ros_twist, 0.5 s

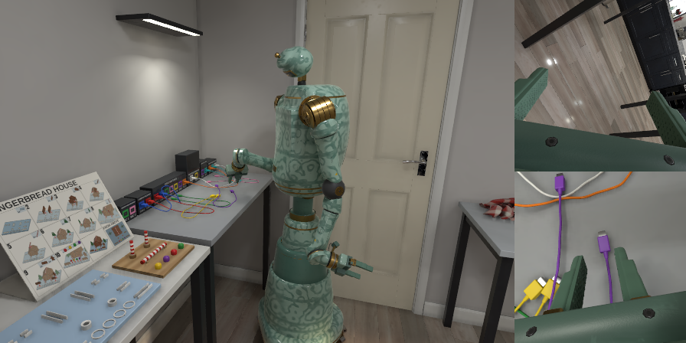R 309 -261 940, 12 -62 -78, -98 -18 0, 32. L -166 321 691, -90 31 -32, -2 69 72, 110. Base. Camera 481 1393 1437, -17 -95 -26, -98 18 1

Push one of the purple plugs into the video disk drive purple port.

right_twist: {linear: {x: -0.001, y: -0.004, z: -0.014}, angular: {x: 0.00, y: 0.00, z: -0.05}}
right_gripper: {position: 0.026}
left_twist: {linear: {x: 0.000, y: 0.000, z: 0.000}, angular: {x: 0.00, y: 0.00, z: 0.00}}
left_gripper: {position: 0.110}
cmd_vel: {linear: {x: 0.000, y: 0.000}, angular: {z: 0.000}}
